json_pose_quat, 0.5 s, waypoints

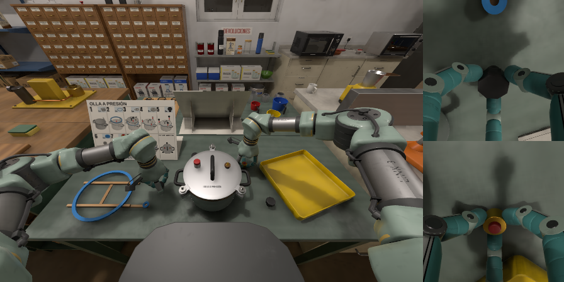R 547 -162 22, -1 0 -100, 49 -87 -1, 19, tips 0 -17 146, 16 10 146, -14 10 146. L 417 217 43, -1 0 -100, 0 100 0, 30, tips 0 22 146, 20 -11 146, -21 -12 146. Base. Head 0 42. Camera 110 1 576, 74 0 -68, 0 -100 0
{"right": {"position": [0.547, -0.162, 0.022], "rotation": [0.002, -0.967, -0.256, 0.003], "gripper": 0.019, "thumb": [0.000, -0.017, 0.146], "index": [0.016, 0.010, 0.146], "middle": [-0.014, 0.010, 0.146]}, "left": {"position": [0.417, 0.217, 0.043], "rotation": [0.003, -0.001, -1.000, 0.000], "gripper": 0.030, "thumb": [0.000, 0.022, 0.146], "index": [0.020, -0.011, 0.146], "middle": [-0.021, -0.012, 0.146]}, "base": [0.000, 0.000, 0.000], "head": [0.000, 0.738]}

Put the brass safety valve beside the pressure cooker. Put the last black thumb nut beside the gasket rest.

{"right": {"position": [0.547, -0.162, 0.016], "rotation": [0.002, -0.966, -0.257, 0.001], "gripper": 0.005, "thumb": [0.001, -0.010, 0.143], "index": [0.004, 0.004, 0.141], "middle": [-0.003, 0.005, 0.140]}, "left": {"position": [0.417, 0.217, 0.027], "rotation": [0.003, -0.003, -1.000, 0.000], "gripper": 0.016, "thumb": [0.000, 0.016, 0.143], "index": [0.010, -0.006, 0.142], "middle": [-0.010, -0.007, 0.142]}, "head": [-0.001, 0.739]}
